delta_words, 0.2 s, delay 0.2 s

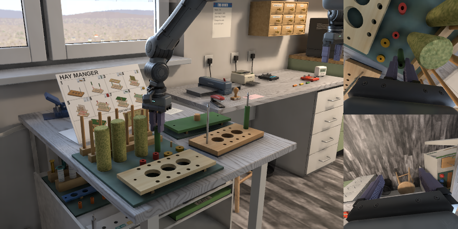R 759 210 1533, 0 100 0, -82 0 -58, 94. L -54 399 1097, 0 100 0, -88 0 48, 20. Base. Camera 1253, 0 30 95, 100 0 0

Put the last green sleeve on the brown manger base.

R right 0 L right 5 up 63 away 1 close 9 B500500500
